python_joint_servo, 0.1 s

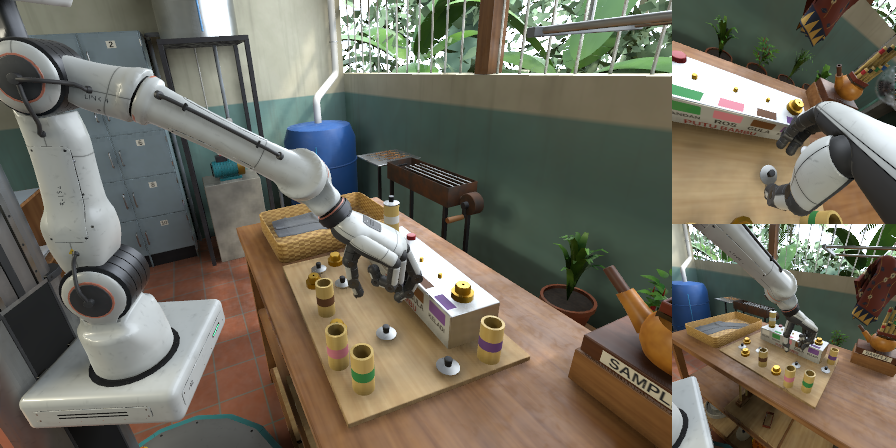R joints -6 -3 126 -20 26 16, 573 61 124, -3 4 -100, 100 -9 -3, 62, tips 21 25 177, 34 108 178, 9 108 178, -14 58 94, -30 55 85. Torso joints 434. Base. Camera 518 -566 568, -3 91 -42, 100 0 -7
arm.servo_j([-0.107, -0.049, 2.197, -0.344, 0.455, 0.284])
arm.gripper.move(0.062)
arm.move_thumb(0.021, 0.025, 0.177)
arm.move_index(0.034, 0.108, 0.178)
arm.move_middle(0.009, 0.108, 0.178)
arm.move_ring(-0.014, 0.058, 0.094)
arm.move_little(-0.030, 0.055, 0.085)
torso.move(0.434)
base.move(0.000, 0.000, 0.000)

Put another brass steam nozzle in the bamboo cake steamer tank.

arm.servo_j([-0.055, -0.070, 2.230, -0.026, 0.430, -0.147])
arm.gripper.move(0.061)
arm.move_index(0.034, 0.107, 0.178)
arm.move_middle(0.009, 0.107, 0.178)
arm.move_ring(-0.014, 0.057, 0.093)
arm.move_little(-0.030, 0.055, 0.084)
